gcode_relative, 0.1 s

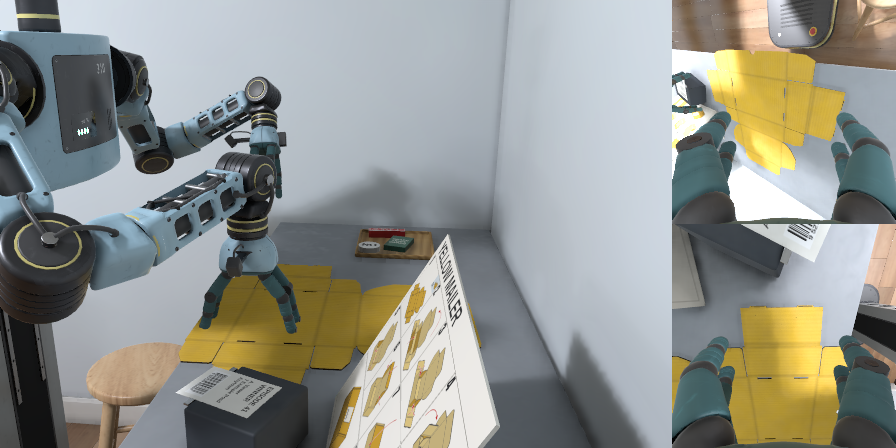R 395 -130 106, -1 0 -100, -100 4 1, 112, tips 19 -66 131, 19 66 131, -19 66 131, -19 -66 131. L 347 332 207, 9 -49 -87, 1 87 -49, 110, tips 19 63 131, 19 -63 131, -19 -63 131, -19 63 131. Base. Camera 563 -949 501, -4 96 -28, 100 5 0

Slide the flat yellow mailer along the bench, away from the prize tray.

T1 G91 G1 X1.1 Y0.0 Z-17.7
T2 G91 G1 X0.0 Y0.0 Z0.0 A0.0 B0.0 C0.0 S88.6
T2 M100 (thumb) 0.0 -2.3 0.2
T2 M100 (index) 0.0 1.9 0.2
T2 M100 (middle) 0.0 1.9 0.2
T2 M100 (ring) 0.0 -1.9 0.2
